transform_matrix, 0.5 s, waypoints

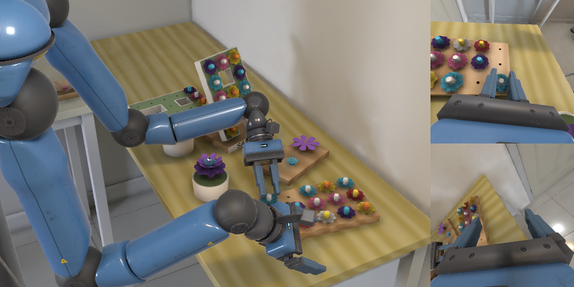R 568 -229 129, 74 18 -65, -11 -92 -38, 94. L 552 40 56, -1 -79 -62, -100 1 0, 25. Base. Camera 252 -1011 922, 13 82 -55, 98 -17 -2
right matrix: 0.667 -0.112 0.737 0.568 -0.353 -0.918 0.180 -0.229 0.656 -0.380 -0.652 0.129; gripper: 0.094
left matrix: -0.006 -1.000 -0.006 0.552 -0.616 0.008 -0.787 0.040 0.787 -0.002 -0.616 0.056; gripper: 0.025
base: 0.000 0.000 0.000

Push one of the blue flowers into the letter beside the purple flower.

right matrix: 0.675 -0.116 0.729 0.569 -0.351 -0.919 0.179 -0.229 0.649 -0.377 -0.661 0.130
left matrix: 0.003 -1.000 -0.003 0.552 -0.617 0.000 -0.787 0.040 0.787 0.004 -0.617 0.052; gripper: 0.008
